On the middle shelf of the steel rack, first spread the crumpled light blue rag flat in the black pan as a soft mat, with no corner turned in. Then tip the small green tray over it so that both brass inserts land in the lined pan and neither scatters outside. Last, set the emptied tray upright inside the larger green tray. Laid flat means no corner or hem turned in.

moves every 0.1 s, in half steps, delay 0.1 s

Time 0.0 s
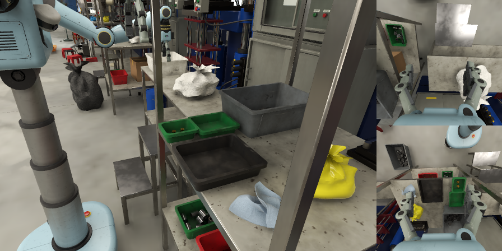C527 R469522414500600500463500593104e414428368 L470568580500600500462500593104e400538552

hold
R500504500 L500504500
R500518500e502518500 L500518500e500520500
R498536500e500538498 L498538500e500538500
R498550500e502550498 L498552498e500552500
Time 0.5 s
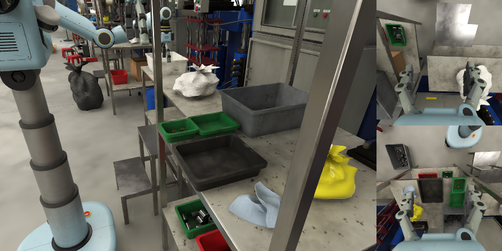C527 R469524414500600500463500593104e414429368 L470571580500600500462500593104e400539552

R500548500e502548498 L500548500e500548500
R500542500e500544498 L500540500e502544500
R498526500e496534498 L500526500e502534502
hold
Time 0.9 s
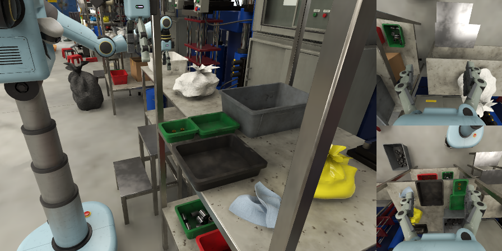C527 R469534414500600500463500593104e415439368 L470580580500600500462500593104e400549552

hold
hold
hold
hold
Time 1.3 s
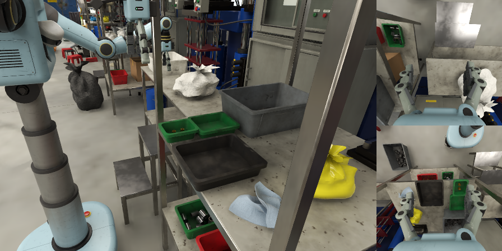C527 R469534414500600500463500593104e414440368 L470581580500600500462500593104e400551552

R507498489502494498500
R516494478503486494492
R532498462507474487500
R544504450508462481486
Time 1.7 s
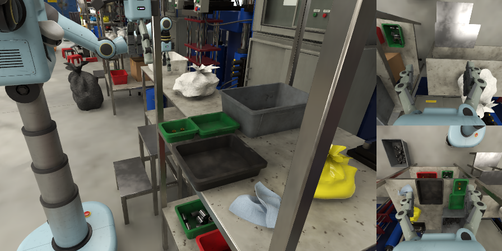C527 R471533411503600502457499590101e414444363 L470581581500600500462500593104e400551552

R554522449507456477500
R561538454503454475492
R564554464501454474500
R565566472499456474491
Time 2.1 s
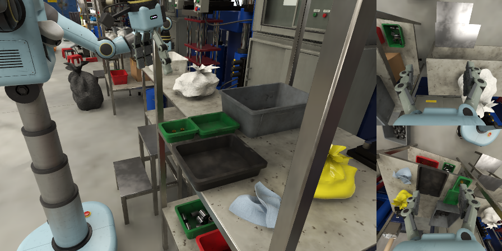C527 R482539401516598510432504574082e414467344 L470581580500600500462500593104e400551552

R566578476497458474500
R566586476493460475492e512644482 Le500500500
R565592474491462473500e507640491 Le500500502
R565598474489464473492e500642502
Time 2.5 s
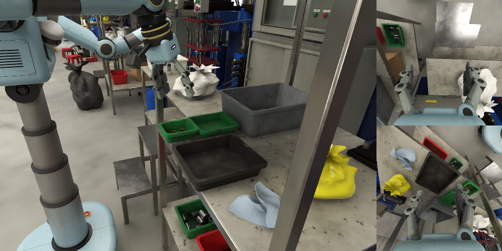C527 R495555396529595515416518551068e417496336 L470581580500600500462500593104e400551552

R563600468485466474500
R562600462483468474491
R563598452479470476500
R564596446475472477491
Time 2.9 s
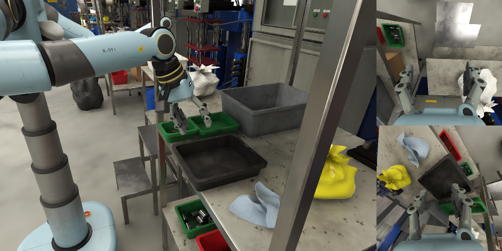C527 R507575389541590514411536528054e417523338 L470581580500600500462500593104e400551552

R567590440471474477500
R571584435469476479491
R574574431468478482500
R581566434466480484492
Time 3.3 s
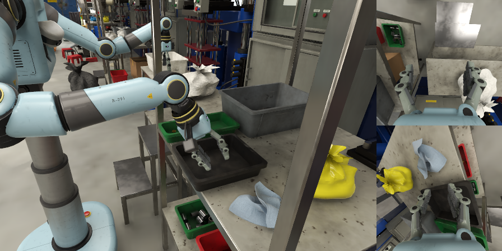C527 R520593377551586506414551503039e416545346 L470581580500600500462500593104e400551552

R588550445468480488500
R590536461471482491496
R574516481479486494500
R552506494486490498500
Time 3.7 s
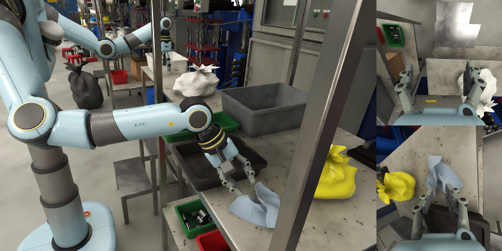C527 R537603368556583497418554481029e424557362 L470581580500600500462500593104e400551552

R526496499
hold
hold
hold
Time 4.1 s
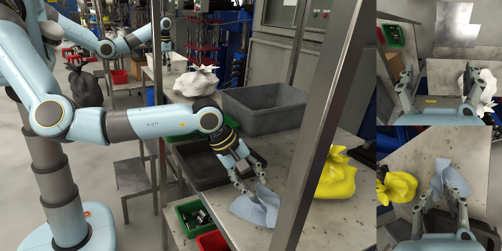C527 R542604368556583496419554476030e430557369 L470581580500600500462500593104e400551552

hold
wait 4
R500506500
R502518502
R506534503
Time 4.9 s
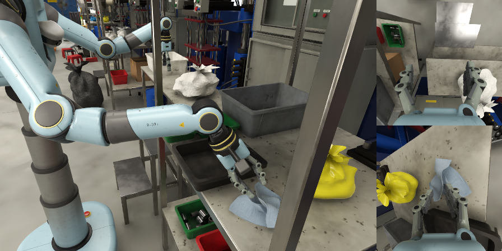C527 R542605368557582495419554476030e430557369 L470581580500600500462500593104e400551552

R512546503
R520548500
R524544499
R520532500
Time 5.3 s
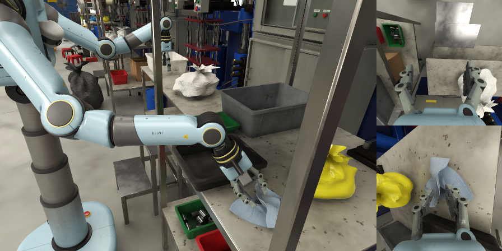C527 R545613368556582496419554476030e433559374 L470581580500600500462500593104e400551552

R514520498
R506508499
hold
hold
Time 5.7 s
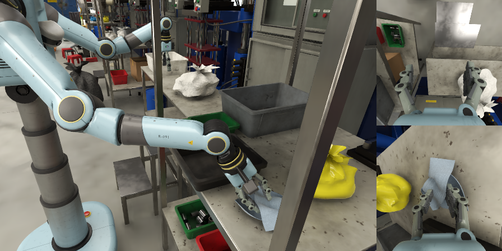C527 R548617368556582496419554476029e437558379 L470581580500600500462500593104e400551552

R500500498500500500470
hold
hold
R498498500
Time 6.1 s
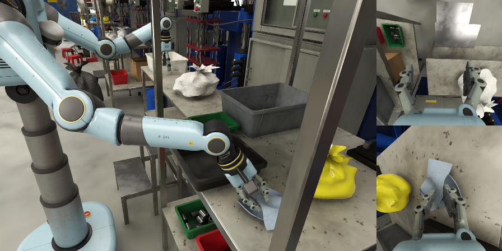C527 R548618368556582496419554476009e438557379 L470581580500600500462500593104e400551552

hold
hold
hold
hold
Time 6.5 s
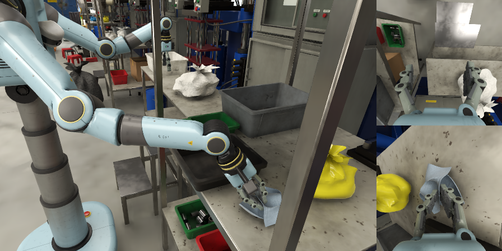C527 R548617368556582495419554476003e437558379 L470581580500600500462500593104e400551552

hold
hold
hold
R502488504502496500500
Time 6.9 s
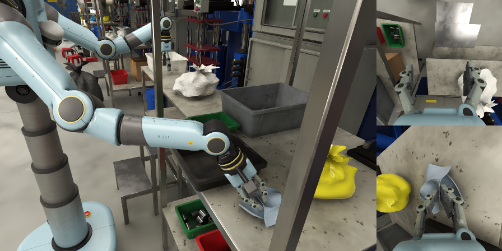C527 R548617368556582495419554476003e437558379 L470581580500600500462500593104e400551552

R503474508504492502500
R508448513508488503500
R510430519513484505500
R513416525515482504500
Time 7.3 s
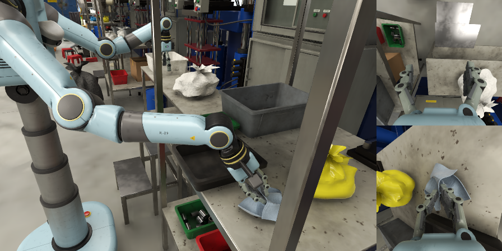C527 R549611370555583502420554473003e438556378 L470581580500600500462500593104e400551552

R511412529513482505500
R510414537506484503500
R507418543498488502500
R504424552490492499500
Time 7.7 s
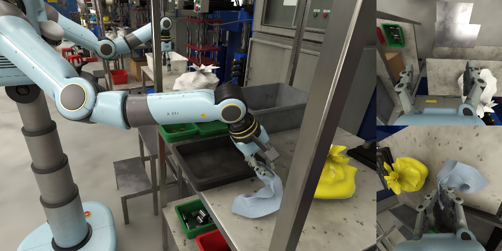C527 R551594376552584514422554468003e442550376 L470581580500600500462500593104e400551552

R501428556483496496500
R497430561481500496500
R493430561484500498500
R485428560492500503500
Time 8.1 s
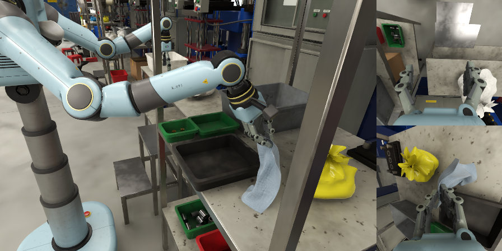C527 R552580387553584505423551461003e444550380 L470581580500600500462500593104e400551552

R474426555501500508500
R459430547510502513500
R446438539512500515500
R430458524512500515500
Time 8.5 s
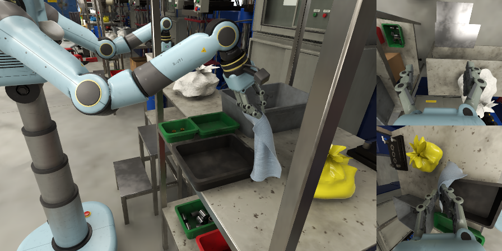C527 R546566398549587506420547462003e447549385 L470581580500600500462500593104e400551552

R417478510508500515500
R405496495506500513500
R398504488504500514500
R393508485502498514500
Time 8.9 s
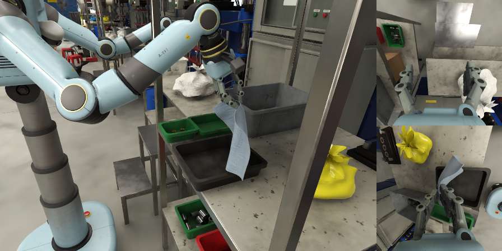C527 R529561400542590510417543464003e442550377 L470581580500600500462500593104e400551552

R393510485502498514500
R396514486501498512500
R402518490503500512500
R414530492503500512500
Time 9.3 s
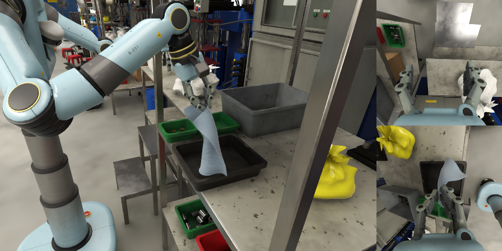C527 R509563397536593510414537464003e429546357 L470581580500600500462500593104e400551552

R427542497503500512500
R444558503505498509500
R459570507505498507500
R471580508505500505500
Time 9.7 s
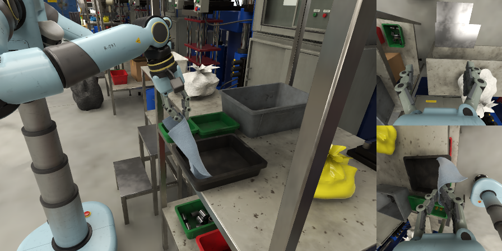C527 R496572397531594512412533465003e418530341 L470581580500600500462500593104e400551552

R479586511504500503500
R485580510504500502500
R489568507504500502500
R493548505
